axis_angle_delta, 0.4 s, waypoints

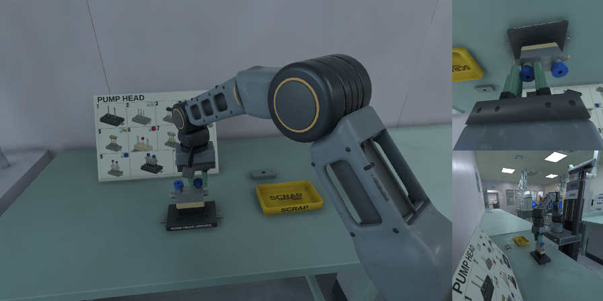R 485 310 132, 0 0 -100, -10 99 0, 24. Base. Camera -86 253 544, 87 -3 -49, -5 -100 -2

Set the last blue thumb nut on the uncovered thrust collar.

position: 0.0 0.0 -0.1; rotation: 0.01 0.00 -1.00 52.2; gripper: 0.0
base: 0.0 0.0 0.0
